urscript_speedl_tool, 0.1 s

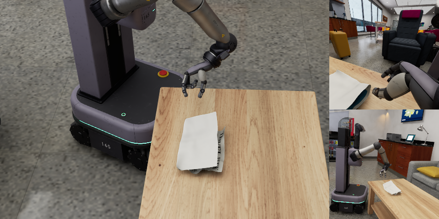R 38 1159 1362, -11 71 -70, -99 -4 12, 20, tips 12 17 105, 13 61 105, 5 37 63, -8 34 55. Camera 1699, -3 67 74, 100 5 0

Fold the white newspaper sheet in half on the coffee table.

speedl(in_tool([0.059, -0.024, 0.040, 0.11, -0.13, 0.10]), a=5)
rq_move(192)
set_thumb([0.000, 0.000, 0.000])
set_index([0.000, 0.000, 0.000])
set_middle([0.000, 0.000, 0.000])
set_ring([0.000, 0.000, 0.000])
